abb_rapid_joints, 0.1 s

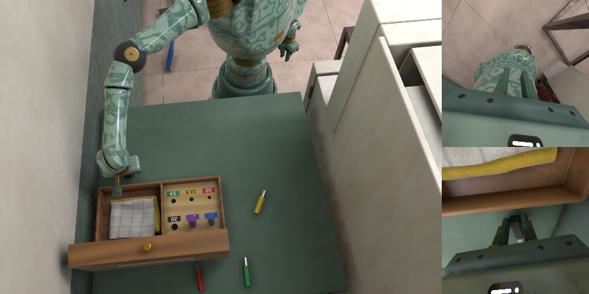R joints 110 102 -139 53 132 -88 -170, 108 -742 884, -20 14 -97, -58 -82 0, 26. L joints -9 41 -71 86 12 -51 -9, 39 255 566, -1 1 -100, 99 -16 -1, 24. Torso joints 372. Base. Camera 751 -957 2086, -35 36 -87, 74 67 -2
T_ROB_R: MoveAbsJ [109.7,101.7,-139.4,53.2,132.1,-87.9,-170.0], vmax, fine, tool0;
T_ROB_R: g_MoveTo 25.8;
T_ROB_L: MoveAbsJ [-8.5,41.2,-71.2,86.2,11.8,-50.6,-8.7], vmax, fine, tool0;
T_ROB_L: g_MoveTo 23.9;
Set_torso [372.3];
Set_base [0.0,0.0,0.0];

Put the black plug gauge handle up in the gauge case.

T_ROB_R: MoveAbsJ [104.5,108.8,-121.9,61.9,124.7,-93.8,-163.6], vmax, fine, tool0;
T_ROB_R: g_MoveTo 0.0;
T_ROB_L: MoveAbsJ [-8.5,41.2,-71.2,86.1,11.7,-50.5,-8.7], vmax, fine, tool0;
Set_base [0.0,0.1,0.0];
